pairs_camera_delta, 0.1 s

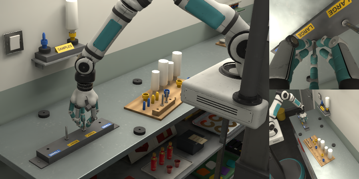R -200 127 1584, -8 89 45, -76 -35 54, 27, tips 0 -22 146, 21 -6 146, 13 17 146, -13 17 146, -21 -6 146. Base. Camera 865, 4 -90 -42

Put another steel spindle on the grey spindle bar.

position x=+5 y=-35 z=-14 grip=+1 thumb thumb_x=+0 thumb_y=-1 thumb_z=+0 index index_x=+0 index_y=+0 index_z=+0 middle middle_x=+0 middle_y=+1 middle_z=+1 ring ring_x=+0 ring_y=+0 ring_z=+0 little little_x=+0 little_y=+0 little_z=+0
